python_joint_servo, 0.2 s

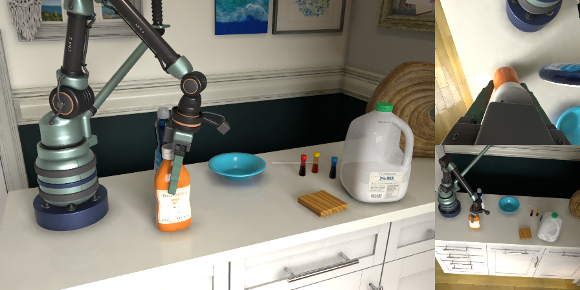R joints -12 8 128 57 166, 268 55 119, -22 -4 -97, -43 90 6, 57. Camera 706 -647 522, -40 85 -36, 91 42 0
arm.servo_j([-0.203, 0.138, 2.239, 0.991, 2.892])
arm.gripper.move(0.057)

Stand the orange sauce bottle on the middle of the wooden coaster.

arm.servo_j([-0.207, 0.134, 2.239, 0.994, 2.897])
arm.gripper.move(0.053)
